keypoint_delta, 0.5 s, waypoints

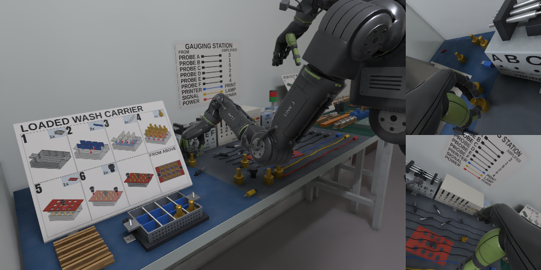R 293 31 943, 0 100 0, -40 0 92, 96, tips 15 -12 123, 21 106 124, 4 106 125, -13 107 122, -28 104 102. L -59 346 911, -7 100 0, 100 7 2, 15, tips 16 -34 123, 23 -64 125, 6 -64 124, -10 -40 65, -21 -39 58. Base. Camera 394, -2 29 96, 100 6 0

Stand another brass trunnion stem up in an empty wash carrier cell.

R500500500 L500501500504500500495499500t499501502i500504501m500503502r499500501l501500501 B500500500
